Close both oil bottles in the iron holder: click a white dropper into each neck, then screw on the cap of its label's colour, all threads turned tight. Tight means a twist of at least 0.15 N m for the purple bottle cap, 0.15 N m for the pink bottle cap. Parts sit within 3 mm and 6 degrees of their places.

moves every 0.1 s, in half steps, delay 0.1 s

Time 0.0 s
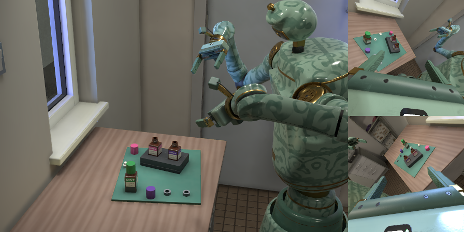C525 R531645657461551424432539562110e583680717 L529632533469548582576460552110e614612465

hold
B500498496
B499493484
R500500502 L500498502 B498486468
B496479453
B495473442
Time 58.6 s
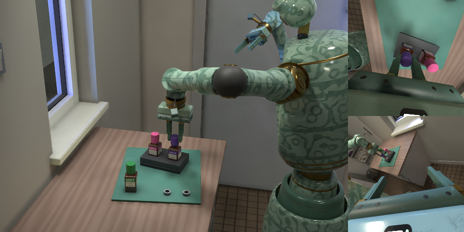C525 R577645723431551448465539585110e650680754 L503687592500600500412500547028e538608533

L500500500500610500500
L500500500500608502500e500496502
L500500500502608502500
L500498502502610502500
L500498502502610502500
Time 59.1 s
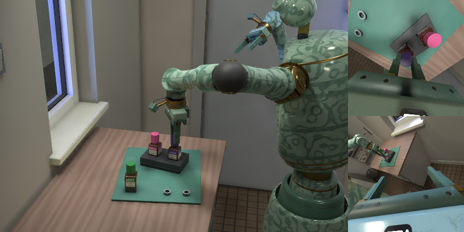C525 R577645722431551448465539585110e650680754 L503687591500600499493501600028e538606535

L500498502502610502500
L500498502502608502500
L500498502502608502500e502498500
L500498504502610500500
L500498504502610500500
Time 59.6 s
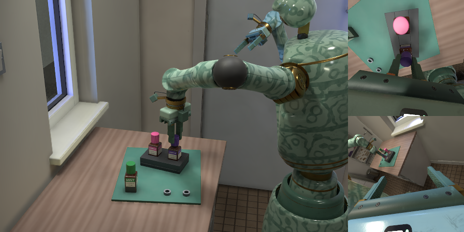C525 R577645722431551448465539585110e650680754 L503687591500600499580501559028e538603536

L500498504502610500500
L500498502504610500500
L500498502504608500500e504500496
L502498502502608500500
L502498502502610502500
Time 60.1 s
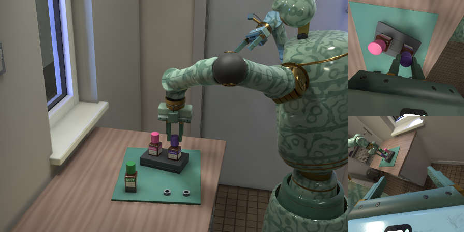C525 R577645722431551448465539585110e650680754 L502687592500600499593500464028e538601537

L502498502502610500500
L500498502500610500500e500500500
L500498502500608500500
L500498502502608500500
L500498502502610502500
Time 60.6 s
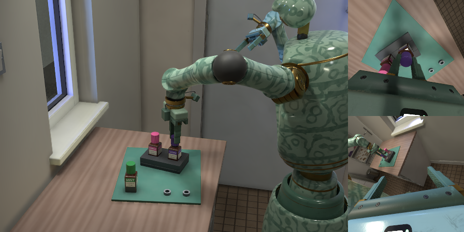C525 R577645723431551448465540585110e650680755 L502687592500600499519499402028e538600538

L500498502502610502500
L500496502502602502500
L500496502502564500500
L500496502502524500500
hold
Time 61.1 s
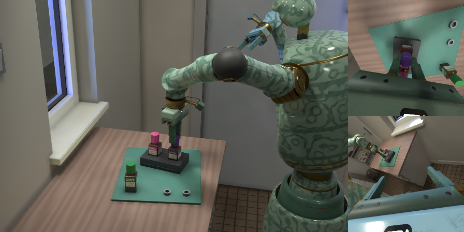C525 R577645722431551448465539585110e650680755 L502687591500600499452499412028e539599539

hold
L500498502502500502513
hold
hold
L502500500502498500500
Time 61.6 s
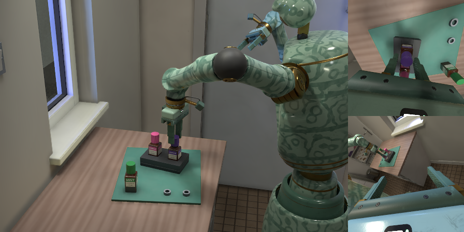C525 R577645723431551448465539585110e650680754 L502687592500600500451499413041e539599539

L502500500502492500500
L502498500500454500500
L500498500500414498500
L500500500500394498500e498508496
L500500498500390500500
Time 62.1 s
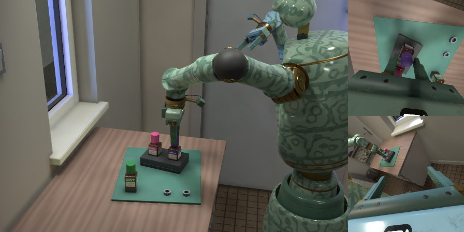C525 R577645723431551448465540585110e650680754 L502687592500600500502500400041e539600538

L500498498500390500500
L502498500500390500500
L500500502500390500500
L500500500500390500500e499510494
L502498498500390500500
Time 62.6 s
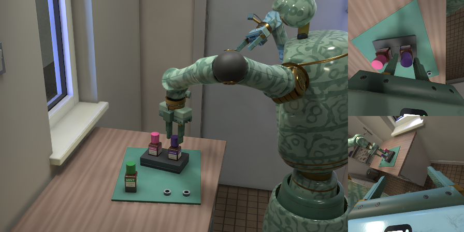C525 R577645723431551448465540585110e650680754 L502687592500600500586500449041e538601537

L502498500500390500500
L500498500500392500500
L500500500500390500500
L500500500500390500500e499514492
L502500500500390500500
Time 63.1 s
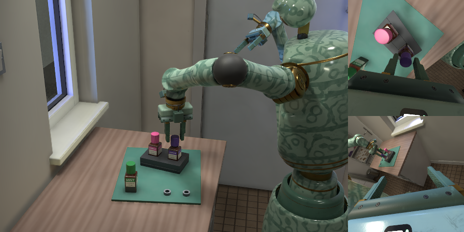C525 R577645723431551448465539585110e650680754 L502687592500600500589500546041e538603536

L502500500502390500500
L502498500502390500500
L500498500500390498500
L500498500500392498500
L500500500500392500500
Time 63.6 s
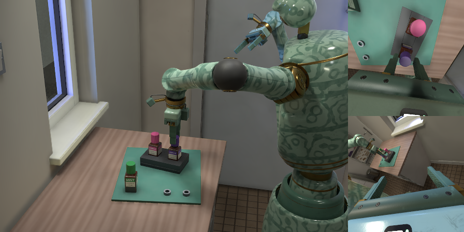C525 R577645723431551448465540585110e650680754 L502687592500600500508500600041e538605535

L502500498500390500500e501510494
L502500498500390500500
L500500500500390498500e498512496
L500498500500390498500
L500498500500390500500
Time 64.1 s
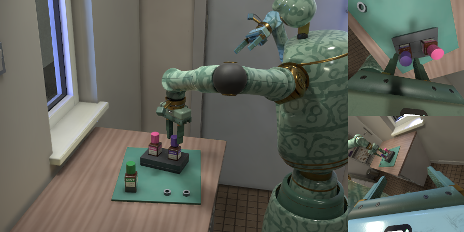C525 R577645723431551448465539585110e650680754 L502687592500600500426500567041e538608534

L502500500500390500500
L502500500500390498500e499514494
L500498500500390498500
L500498500500398500500
L502500500500436500500
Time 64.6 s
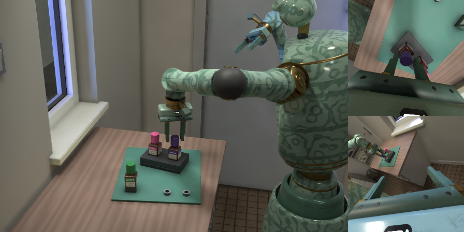C525 R577645723431551448465539585110e650680754 L502687592500600500407500464041e538611532

L502500500500476500500
L500498500
L500498500500500500482
hold
hold
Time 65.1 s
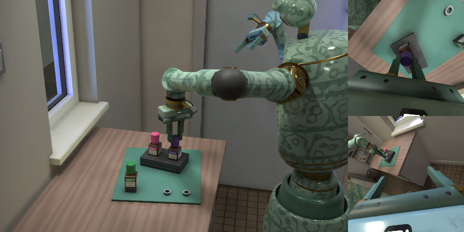C525 R577645723431551448465539585110e650680754 L502687592500600500411500454028e538611532

hold
L500500500500508500492
L500500500500546500500
L500500500500584502500
L500500500500604502500
L500500500500608502500e502496500
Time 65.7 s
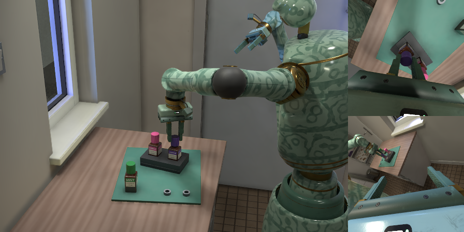C525 R577645723431551448465539585110e650680754 L503687592500600500400500494028e538609533

L500500500500608502500
L500500500500608502500
L500500500502608502500
L498500500502608502500
L498500500502608502500
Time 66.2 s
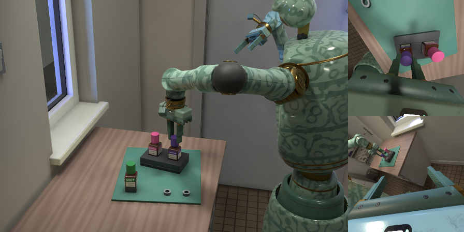C525 R577645723431551448465539585110e650680755 L503687592501600499433501575028e538607534

L498500502502608504500
L498500502502608504500e502500498
L498500502502608502500
L500500502502608500500
L500500502502608502500
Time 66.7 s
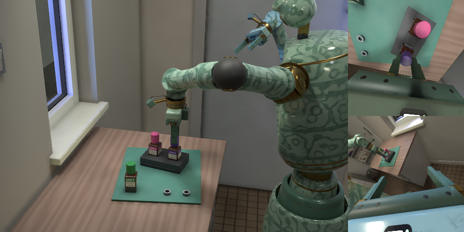C525 R577645722431551448465539585110e650680754 L503687591500600499536501593028e538604536

L500500502504608502500
L500500502502608500500
L500500502502608500500e500500500
L500500502502606500500
L502500502502606500500
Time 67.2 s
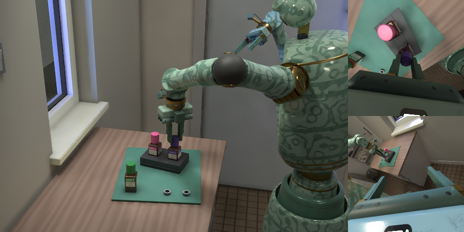C525 R577645723431551448465539585110e650680754 L502687591500600499595500530028e538603536

L502500502502608500500
L502500502502608500500
L502500502502608500500
L502500502502608500500
L502500502502608500500e500504498
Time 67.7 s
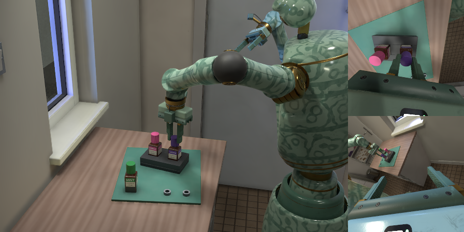C525 R577645723431551448465539585110e650680754 L502687592500600499571500429028e538600538

L500500502502608502500
L500502502502608502500
L500502502502608502500
L500500502502600500500
L500500502502564500500
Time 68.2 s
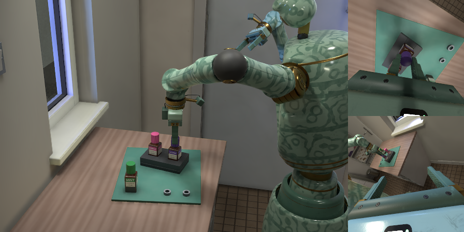C525 R577645723431551448465539585110e650680754 L502688591500600499479499402028e538599538

hold
L502500502502504502500
hold
hold
L502500502502498500512
